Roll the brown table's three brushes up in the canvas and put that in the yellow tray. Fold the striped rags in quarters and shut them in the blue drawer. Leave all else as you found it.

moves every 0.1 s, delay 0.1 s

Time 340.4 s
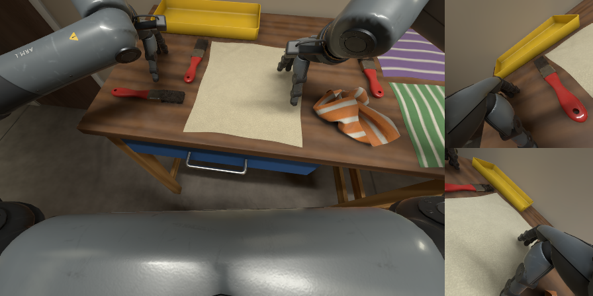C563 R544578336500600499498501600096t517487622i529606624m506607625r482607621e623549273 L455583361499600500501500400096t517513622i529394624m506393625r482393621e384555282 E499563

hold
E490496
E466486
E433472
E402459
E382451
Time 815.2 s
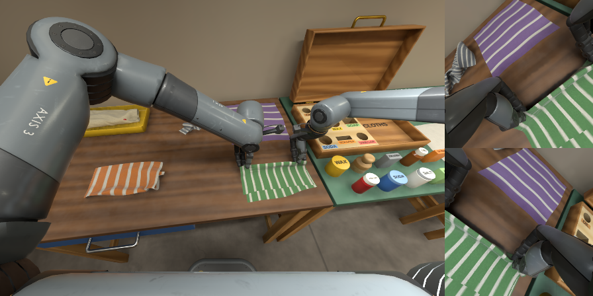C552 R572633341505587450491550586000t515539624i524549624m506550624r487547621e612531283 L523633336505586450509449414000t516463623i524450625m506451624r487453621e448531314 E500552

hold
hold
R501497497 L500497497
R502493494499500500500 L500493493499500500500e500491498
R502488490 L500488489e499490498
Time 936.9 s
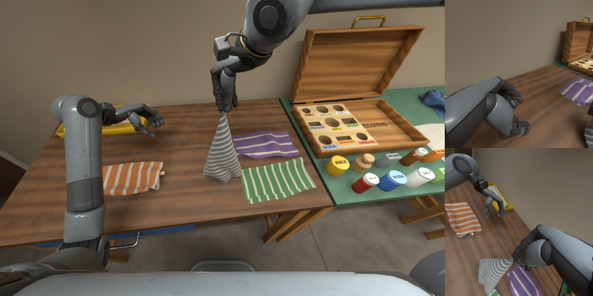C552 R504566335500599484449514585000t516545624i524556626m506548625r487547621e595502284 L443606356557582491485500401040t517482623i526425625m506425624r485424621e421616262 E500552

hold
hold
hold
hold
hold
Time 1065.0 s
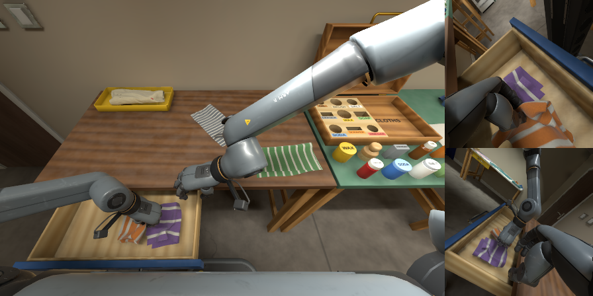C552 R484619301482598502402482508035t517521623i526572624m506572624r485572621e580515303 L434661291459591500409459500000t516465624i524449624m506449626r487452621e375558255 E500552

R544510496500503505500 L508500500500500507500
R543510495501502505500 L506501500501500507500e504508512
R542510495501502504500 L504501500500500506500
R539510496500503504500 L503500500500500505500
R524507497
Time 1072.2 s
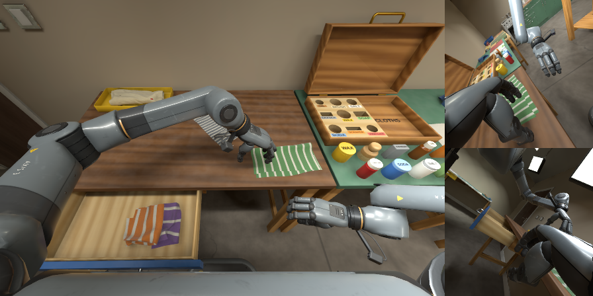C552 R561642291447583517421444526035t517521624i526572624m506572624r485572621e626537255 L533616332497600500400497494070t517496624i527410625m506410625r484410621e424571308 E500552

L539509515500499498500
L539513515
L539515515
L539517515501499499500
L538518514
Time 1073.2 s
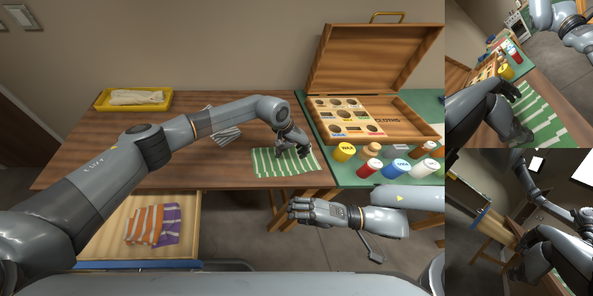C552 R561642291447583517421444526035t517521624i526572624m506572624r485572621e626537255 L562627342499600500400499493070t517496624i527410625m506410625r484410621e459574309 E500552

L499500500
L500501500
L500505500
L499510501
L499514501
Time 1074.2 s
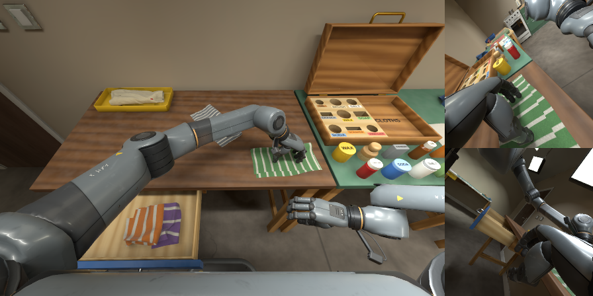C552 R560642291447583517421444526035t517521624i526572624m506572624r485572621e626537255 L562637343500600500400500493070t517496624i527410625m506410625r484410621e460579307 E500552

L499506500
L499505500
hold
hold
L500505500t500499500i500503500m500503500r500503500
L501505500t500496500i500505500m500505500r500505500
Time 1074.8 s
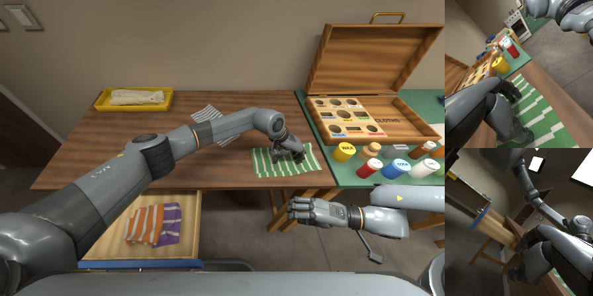C552 R561642291447583517421444526035t517521624i526572624m506572624r485572621e626537255 L562638343500600500400500493070t517497624i527411625m506411624r484411621e461579307 E500552

L502505501m500505500
L502505501i500505500m500505500r500505500
L502505500t500495500i500505500m500505501r500505500
R500500501 L502505501i500505500m500505501r500505500
L501505501t501495500i500505500m500505500r500505500
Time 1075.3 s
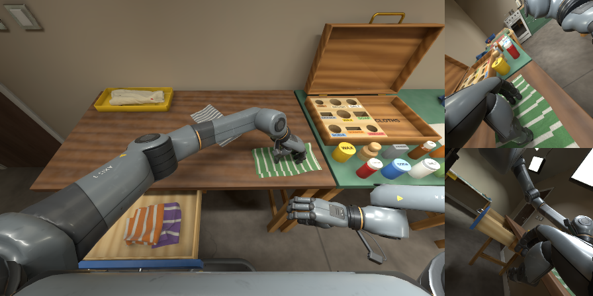C552 R561642291447583517421444526035t517521624i526572624m506572624r485572621e626537255 L564638343500600500400500493061t516494624i527417625m506418624r484419621e463579307 E500552

L501505501t501495500i500505500m500505500r500505500
L502505501t500495500i500505500m500505500r500505500
L502505501t500494500i500505500m500505500r500505500
L502505501t500494500i500505500m500505500r500505500
L502505501t501494500i500505500m500504500r500505500
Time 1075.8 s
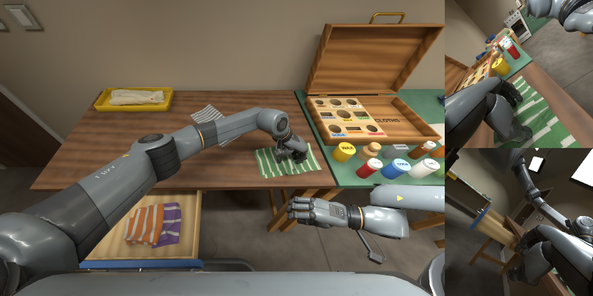C552 R561642291447583517421444526035t517521624i526572624m506572624r485572621e626537255 L566638343500600500400500493051t516491623i526423625m506424624r485427621e465579306 E500552

L502505501t501494500i500505500m500504500r500505500
L501505501t501494500i500505500m500504500r500505500
L501505501t500494500i500505500m500504500r500505500
L502506501t500494500m500504500r500505500
L502506501t500494500i500505500m500504500r500505500
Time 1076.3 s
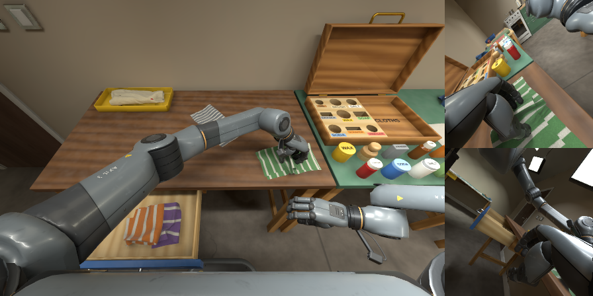C552 R561642291447583518421444526035t517521624i526572624m506572624r485572621e626537255 L567638343500600500400500493040t516486623i526429625m506430624r486434621e467578306 E500552

L502506501t501494500i500504500m500504500r500505500
L502506502t501494500i500504500m500504500r500505500
L502506502t501493500i500504500m500504500r500505500
L503506501i500504500m500504500r500505500
L503506501t501493500i500504500m500504500r500505500
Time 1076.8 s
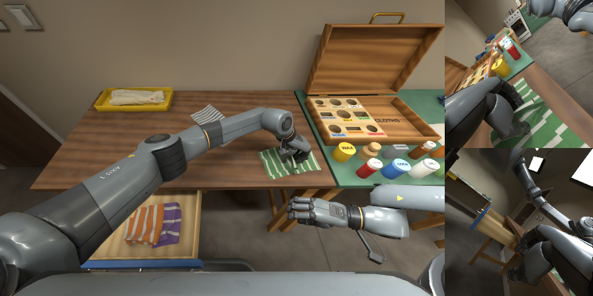C552 R561642291447583518421444525035t517521624i526572624m506572624r485572621e626537255 L569638344500600500400500493030t516482624i525435624m506436624r486442621e469578306 E500552

L503506501t501497500i500504501m500504501r500505500e502499499
L502506501i500504501m500504501r500505500e501498500
L501506501i500504500m500504500r500505500e500499500
Li499506500m500505500r500506500
Lm500505500
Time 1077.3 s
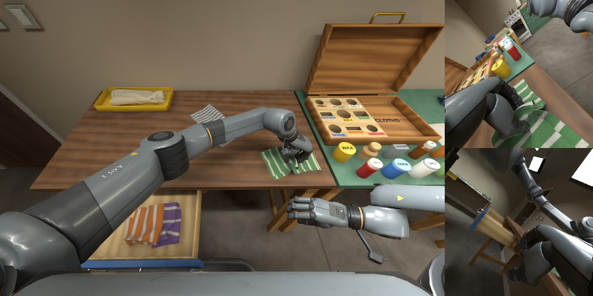C552 R561642291447583517421444525035t517521624i526572624m506572624r485572621e626536255 L570638343500600500400500493023t516481624i525442625m506443625r487450621e470576306 E500552

Li499506500m500505500
Li499507500m500505500
Li499507499m500505500
L497506502i500501499m500505500
Lt501483498i499507498m500502499
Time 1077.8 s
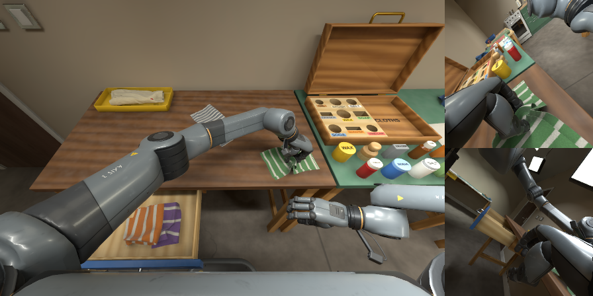C552 R561642291447583517421444526035t517521624i526572624m506572624r485572621e626536255 L570638344500600500400500493013t517480624i524450625m506451625r487453621e470576306 E500552

L498506501t502473494i499511495m500504497
Lt503465489i499517493m500506496
Li499514493m500507496
Lt503473490i499515493
Lt503471490m500509497
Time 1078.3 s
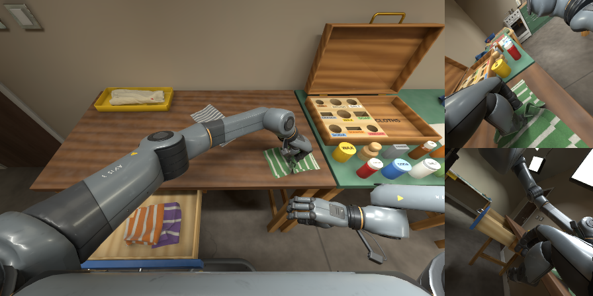C552 R561642291447583517421444526035t517521624i526572624m506572624r485572621e626536255 L570638344499600500400499493000t517470623i523454623m506452623r487453621e470576306 E500552

Lt503471489
L500505500m500509496
Lt503470489
hold
L500504500
L500502501
L500499501e498495502
L500495500
L500490500i499516492
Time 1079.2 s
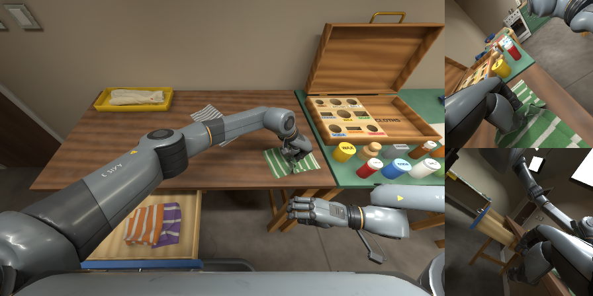C552 R560642291447583517421444526035t517521624i526572624m506572624r485572621e626536254 L569637343499600500400499493000t517469623i523453624m506453624r487453621e469574306 E500552

L499488500t503470488
L499487500
L500486500
L500484500
L499483499
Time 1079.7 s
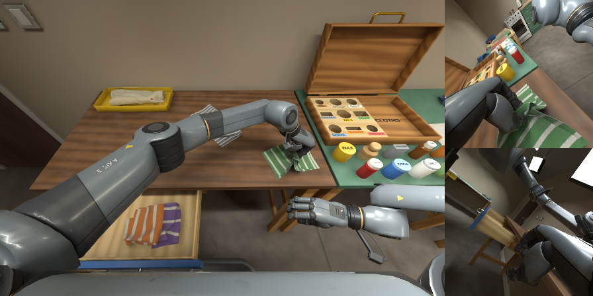C552 R560642291447583517421444526035t517521624i526572624m506572624r485572621e626536255 L569630344500600500400500493000t517468623i524452624m506453625r487453621e468571308 E500552

L499481499
L499480499
L499479499
L498479499
L498480499
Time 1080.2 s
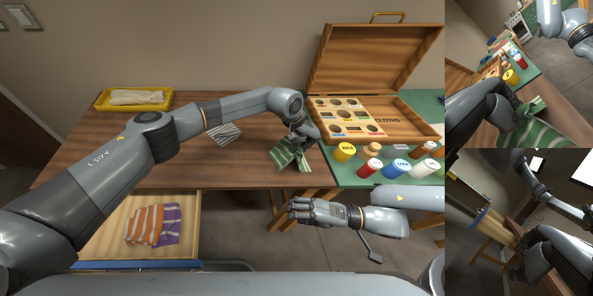C552 R560642291447583517421444526035t517521624i526572624m506572624r485572621e626537255 L569619343500600500400500493000t517468623i524452624m506453625r487453621e465565311 E500552

L498480498
L496480498500500501500
L493481497500500502500
L490481497500500503500
L488482497
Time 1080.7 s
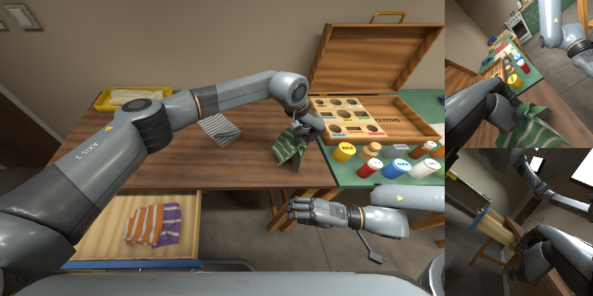C552 R560642291447583517421444526035t517521624i526572624m506572624r485572621e626537255 L566608342497600500400497493000t517468623i524452624m506453625r487453621e462559313 E500552

L490485497499500502500
L492489498
L496494498
L499498499500500501500
hold
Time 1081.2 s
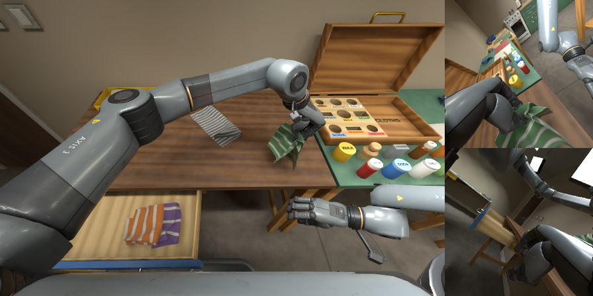C552 R560642291447583517421444526035t517521624i526572624m506572624r485572621e626537255 L562603341495600499400495493000t517468623i524452624m506453625r487453621e459556314 E500552

hold
hold
hold
L499500500
hold
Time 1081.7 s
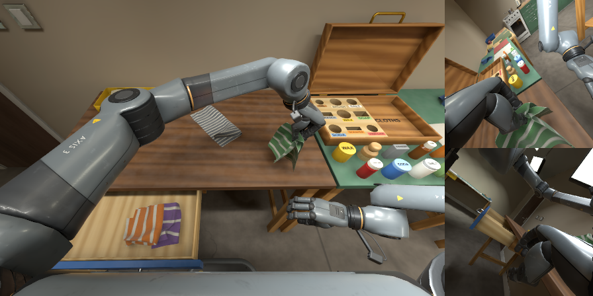C552 R560642291447583517421444526035t517521624i526572624m506572624r485572621e626537255 L562603341494600499400494493000t517468623i524452624m506453625r487453621e459556314 E500552

hold
hold
hold
hold
hold
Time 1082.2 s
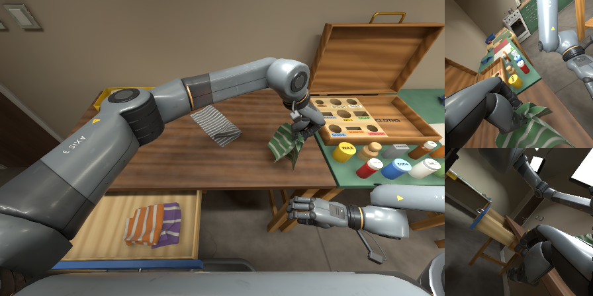C552 R560642291447583517421444526035t517521624i526572624m506572624r485572621e626537255 L562603341494600499400494493000t517468623i524452624m506453625r487453621e459556314 E500552

hold
L490500499
L478500498
L466500498500501501500
L458500497
L455500496
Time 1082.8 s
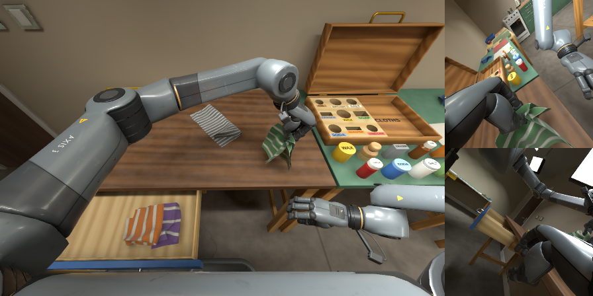C552 R560642291447583517421444526035t517521624i526572624m506572624r485572621e626537255 L551603340494600500400494493000t517468623i524452624m506453625r487453621e445557315 E500552

L455500495500501501500
L456500495
L456500495499501502500
L457500495
L457500495499501501500
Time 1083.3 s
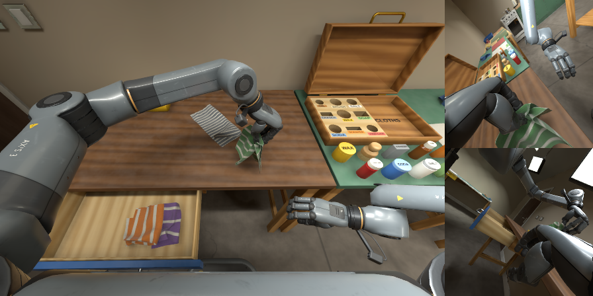C552 R560642291447583517421444526035t517521624i526572624m506572624r485572621e626537255 L527603337492600500400492495000t517468623i524452624m506453625r487453621e422557311 E500552

L456500495499501502500
L455500495500501502500
L456500494
L456500494
L456500494499501502500
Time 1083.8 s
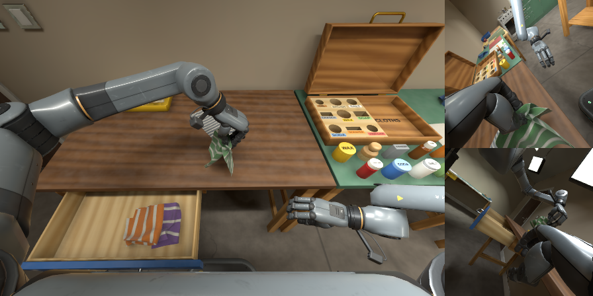C552 R560642291447583517421444526035t517521624i526572624m506572624r485572621e626537255 L502604334491600500401491496000t517468623i524452624m506453625r487453621e402556300 E500552

L456500494
L456500494
L456500494500501501500
L455500494
L455500493
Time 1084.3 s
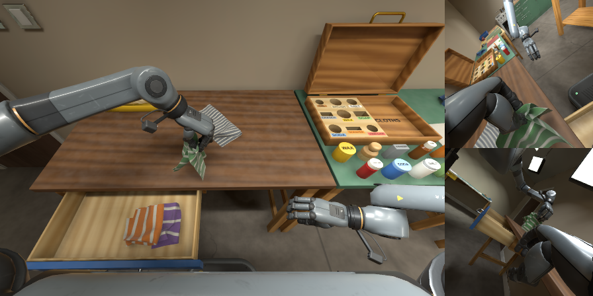C552 R560642291447583517421444526035t517521624i526572624m506572624r485572621e626537255 L478603331489599500401489497000t517468623i524452624m506453625r487453621e386553284 E500552

L456500493500501501500
L457500492500501502500
L456500492
L457500492499501501500
L457501491499501501500
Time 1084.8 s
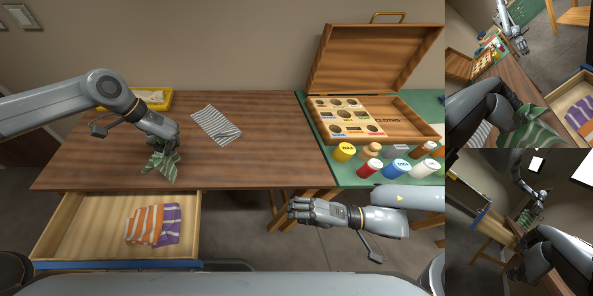C552 R560642291447583517421444526035t517521624i526572624m506572624r485572621e626537255 L454603327487599500401487499000t517468623i524452624m506453625r487453621e377545265 E500552

L457501491
L457500489500500502500
L457500488
L456501485500501502500
L455501482
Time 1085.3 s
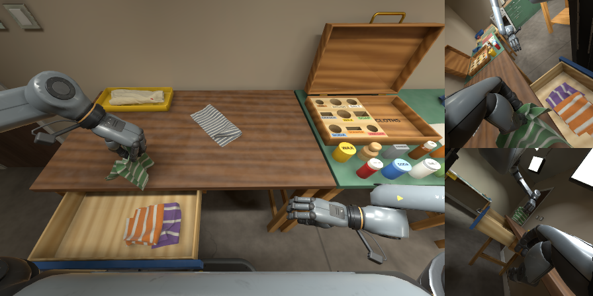C552 R560642291447583517421444526035t517521624i526572624m506572624r485572621e626537255 L430604321486599500401486500000t517468623i524452624m506453625r487453621e376531248 E500552

L454501480500500502500
L455501479e511472475
L457501478500500502500
L458501478500500502500
L462503479499500502500
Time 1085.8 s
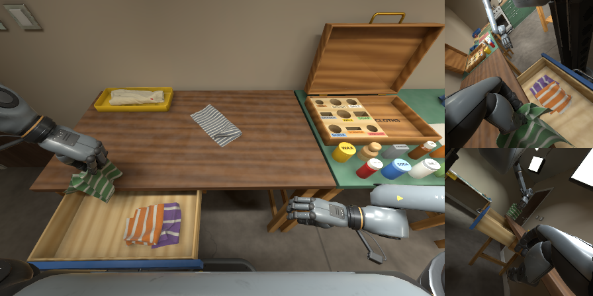C552 R560642291447583517421444526035t517521624i526572624m506572624r485572621e626537255 L406604310483599501401483499000t517468623i524452624m506453625r487453621e382516235 E500552

L467503481499500502500
L472504484499500503500
L476506486500500503500
L480512487500500503500
L482518488
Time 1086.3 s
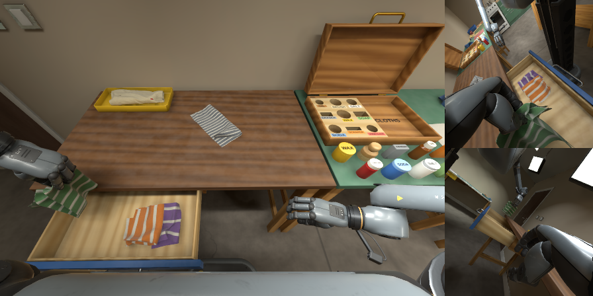C552 R560642291447583517421444526035t517521624i526572624m506572624r485572621e626537255 L389607300479598500402479499000t517468623i524452624m506453625r487453621e385511231 E500552

L485522490499500503500
L487524492
L490523495500501502500
L493522497
L494521498500500502500
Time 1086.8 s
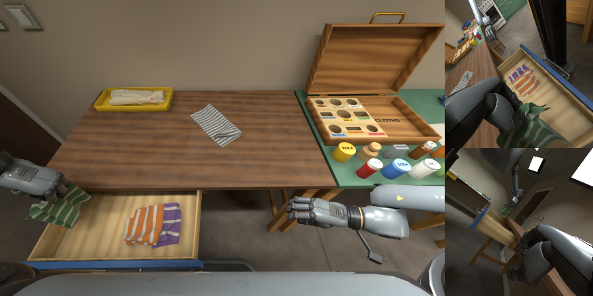C552 R561642291447583517421444526035t517521624i526572624m506572624r485572621e626537255 L382619296476597500403476500000t517468623i524452624m506453625r487453621e382515233 E500552

L495521499
L496522499
L497521499
L499517499500500501500
L500511500
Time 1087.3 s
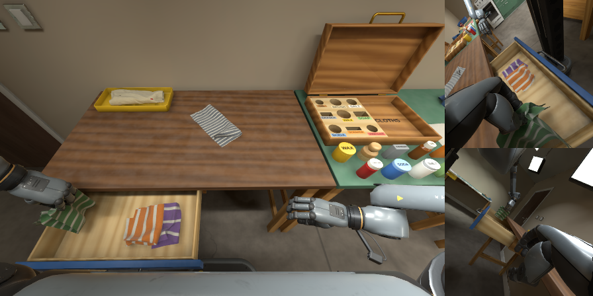C552 R561642291447583517421444526035t517521624i526572624m506572624r485572621e626537255 L380630295475597500403475500000t517468623i524452624m506453625r487453621e379520237 E500552

L500505500
hold
hold
hold
hold
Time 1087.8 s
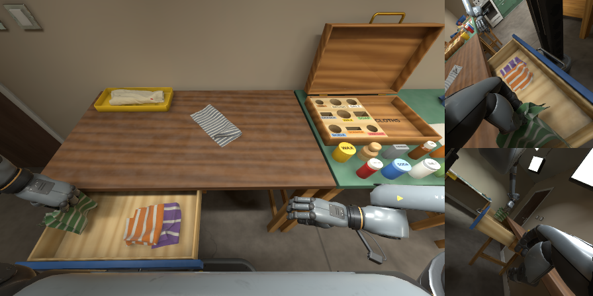C552 R560642291447583517421444526035t517521624i526572624m506572624r485572621e626537255 L380632295474597500403474500000t517468623i524452624m506453625r487453621e379521238 E500552

hold
hold
hold
hold
L500504500500500501500
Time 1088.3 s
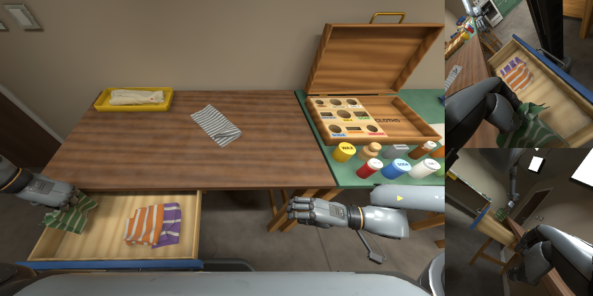C552 R560642291447583517421444526035t517521624i526572624m506572624r485572621e626537255 L380632295474597500403474500000t517468623i524452624m506453625r487453621e379521238 E500552

L500508499500500502500
L501511498500500503500
L503512498501500504500
L504512499501500504500
L504511499500500504500
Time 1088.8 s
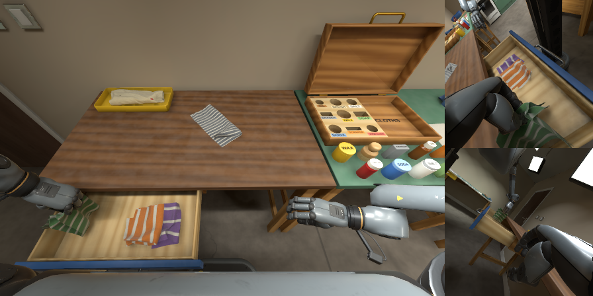C552 R561642291447583517421444526035t517521624i526572624m506572624r485572621e626537255 L380637294469595500405469500000t517468623i524452624m506453625r487453621e378523239 E500552

L506510499500500504500
L507509500500500504500
L510509500500500503500
L512508500500500503500
L513506500500500503500
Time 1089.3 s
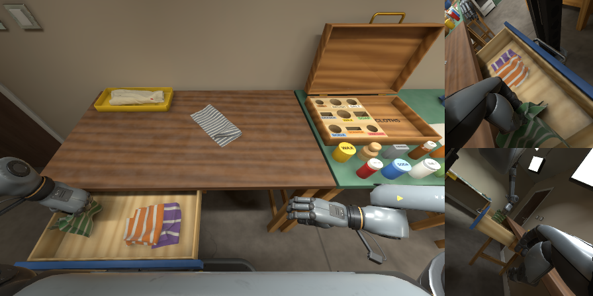C552 R561642291447583517421444526035t517521624i526572624m506572624r485572621e626537255 L384643294463593500407463500000t517468623i524452624m506453625r487453621e377526241 E500552

L512505500
L512505500500500501500
L513505501
L513505501
L512505500500500501500
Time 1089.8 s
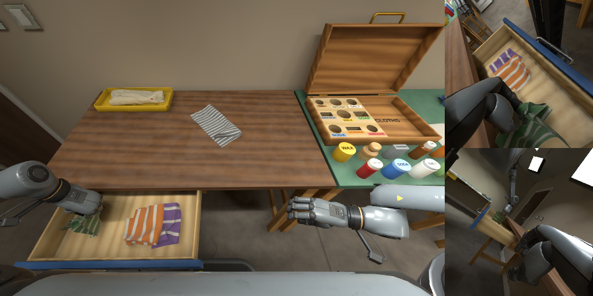C552 R561642291447583517421444526035t517521624i526572624m506572624r485572621e626537255 L391646295460592500408460500000t517468623i524452624m506453625r487453621e376528242 E500552

L512505500
L512505501
L512506501500500501500
L512506501
L512506501
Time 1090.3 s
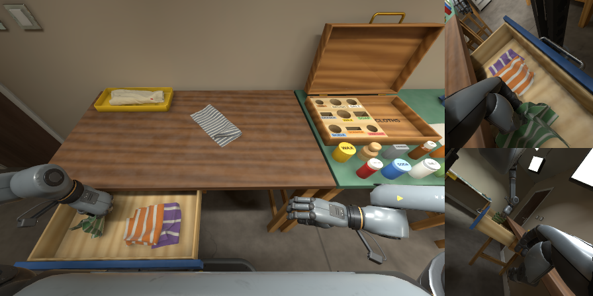C552 R560642291447583517421444526035t517521624i526572624m506572624r485572621e626537255 L397649295458591500409458500000t517468623i524452624m506453625r487453621e375532244 E500552

L511506501
L509505500
L506504500500500501500
L503502500
hold
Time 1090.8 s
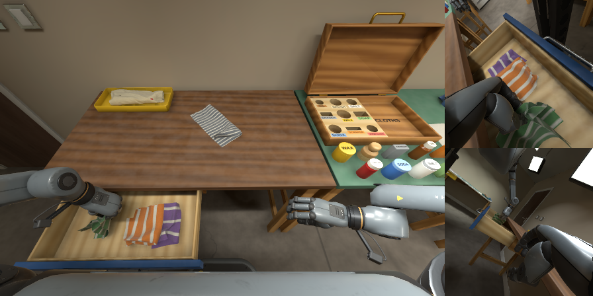C552 R560642291447583517421444526035t517521624i526572624m506572624r485572621e626537255 L402652295457590500410457500000t517468623i524452624m506453625r487453621e374535246 E500552

hold
hold
hold
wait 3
L501500500
L503501500
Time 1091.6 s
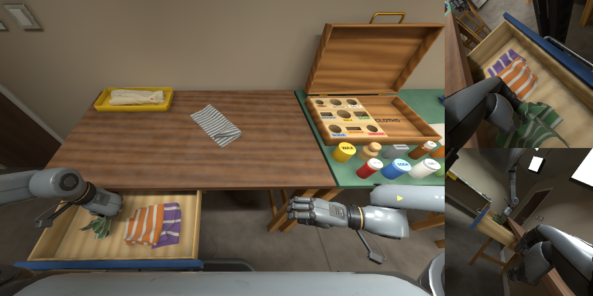C552 R560642291447583517421444526035t517521624i526572624m506572624r485572621e626537255 L402652295457591500409457500000t517468623i524452624m506453625r487453621e374535246 E500552

L505503500
L508505501500500501500
L510507501
L511507501500500502500
L511507500
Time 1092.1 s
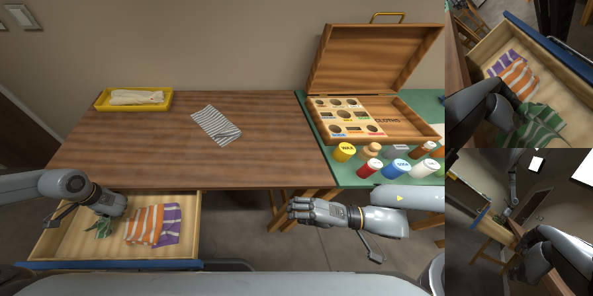C552 R560642291447583517421444526035t517521624i526572624m506572624r485572621e626537255 L406654295456590500410456500000t517468623i524452624m506453625r487453621e374539248 E500552

L511508500500500502500
L511508500
L511508500499500502500
L511508500499500503500
L511508501500500504500
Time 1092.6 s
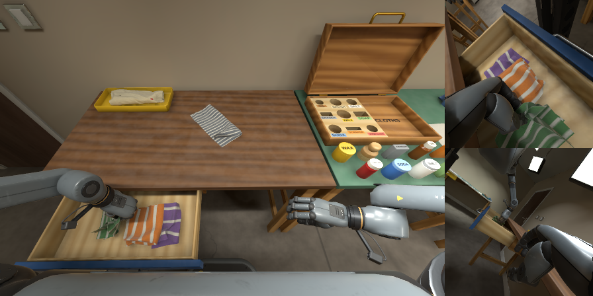C552 R561642291447583517421444526035t517521624i526572624m506572624r485572621e626537255 L412659295453588500412453500000t517468623i524452624m506453625r487453621e373546252 E500552

L511507501500500503500
L509505500500500502500
L506504500500500502500e501502506
hold
hold
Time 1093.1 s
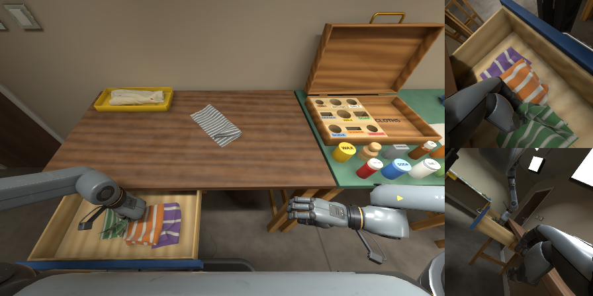C552 R560642291447583517421444526035t517521624i526572624m506572624r485572621e626537255 L416662296448586500414448500000t517468623i524452624m506453625r487453621e374550256 E500552

hold
hold
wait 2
L504500500500500502500t503472489i499516492m500508495
L507500500500500504500t502480494i499507497m500501498r499494500
L507499500t501496499i501490501m500491499r499485501
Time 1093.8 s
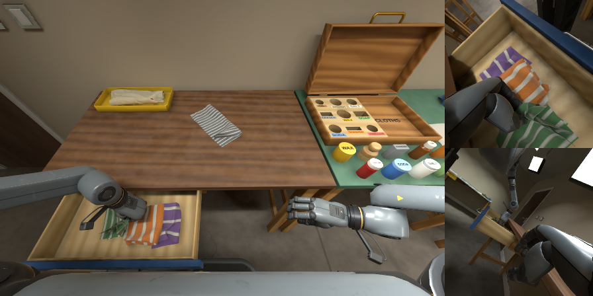C552 R561642291447583517421444526035t517521624i526572624m506572624r485572621e626537255 L417662296447585500415447500000t517468623i524452624m506452625r487452621e374551257 E500552

L507498501t500509500i502481501m500480500r498478500
L508497500500500498500t500512500i502478500
L508496500500500496500m500487501r499490499
L509496500500500495500t500504500i501493499m500493500
L510496500500500494500i500499500m500497500
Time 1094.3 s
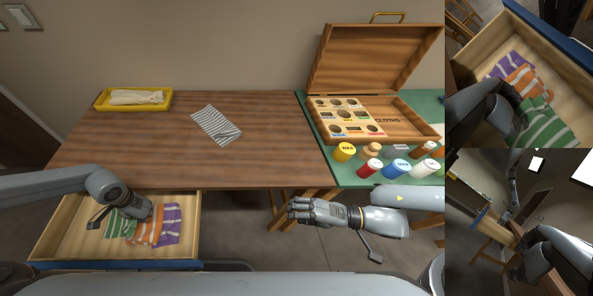C552 R560642291447583517421444526035t517521624i526572624m506572624r485572621e626537255 L421660296449586500414449500031t517477623i526429625m506431625r485430621e374551257 E500552

L511496500500500493500
L511496500500500493500
L511495500500500493500
L511494500500500493500
L510491500500500494500
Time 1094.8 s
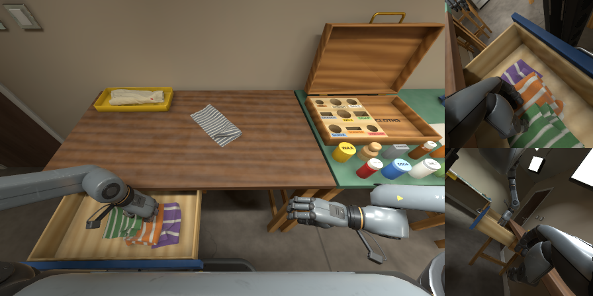C552 R560642291447583517421444526035t517521624i526572624m506572624r485572621e626537255 L428658296460592500408460500032t517477623i526429625m506429625r485429621e374550255 E500552

L509488500500500494500
L506482500501499494500
L503477500501499493500
L499474501500499493500
L497473502500498494500
